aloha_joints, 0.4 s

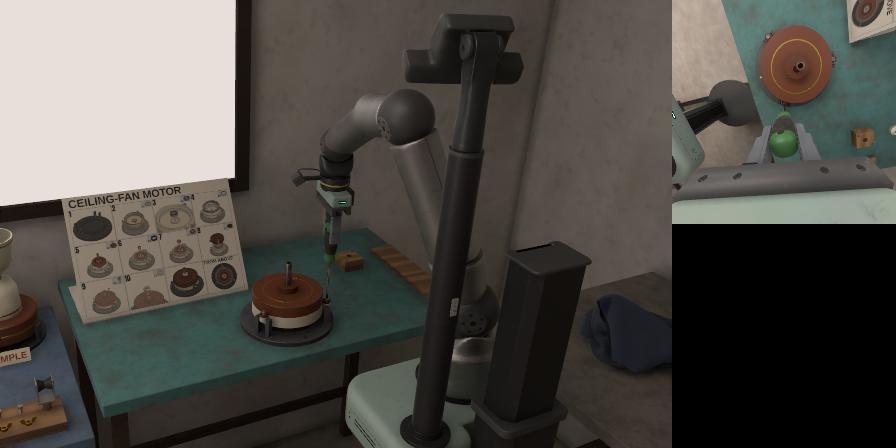R joints -61 21 -62 112 22 59 -93, 467 69 1042, 0 0 -100, 99 -14 0, 32. Torso joints 520. Camera -845 797 1748, 79 -45 -41, -47 -88 6
[-1.067, 0.365, -1.089, 1.963, 0.380, 1.035, -1.626, 0.29, 0.520]

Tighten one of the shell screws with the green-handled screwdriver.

[-1.185, 0.513, -1.310, 1.962, 0.565, 1.106, -0.818, 0.00, 0.519]
